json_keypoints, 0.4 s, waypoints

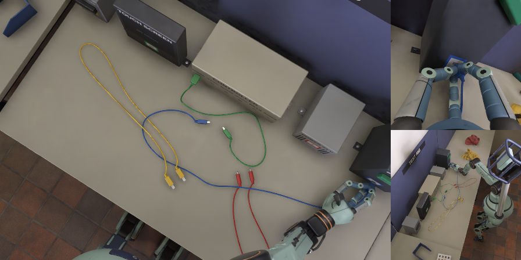R 629 -468 50, 92 -39 -7, -39 -92 3, 2, tips 0 -4 143, 10 5 146, -11 0 145. Base. Camera 391 -10 1184, 10 6 -99, 54 -84 0
{"arm": {"points": [518.6, -421.4, 58.8, 632.9, -458.5, 50.0, 624.4, -478.5, 50.7], "thumb": [0.0, -4.4, 142.8], "index": [10.2, 5.5, 145.7], "middle": [-10.6, 0.5, 145.4]}, "base": [0.0, 0.0, 0.000]}

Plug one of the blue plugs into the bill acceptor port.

{"arm": {"points": [522.3, -422.6, 58.0, 641.5, -447.9, 48.9, 623.6, -490.6, 50.8], "thumb": [0.0, 14.2, 129.8], "index": [-20.9, -12.5, 119.2], "middle": [22.4, -12.5, 119.0]}, "base": [0.1, -0.1, 0.000]}
